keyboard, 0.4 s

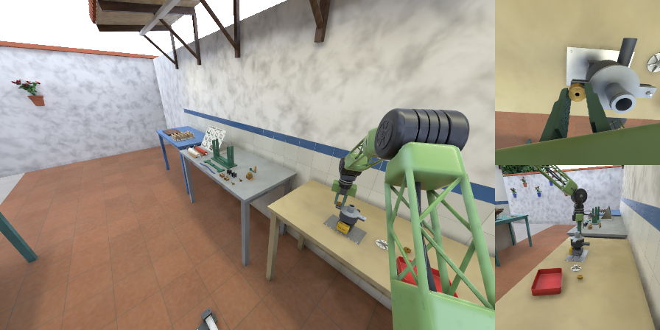R 518 609 744, 0 100 0, 86 0 -52, 25. Base. Camera 740, 0 43 90, 100 0 0

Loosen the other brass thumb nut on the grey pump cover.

> z15
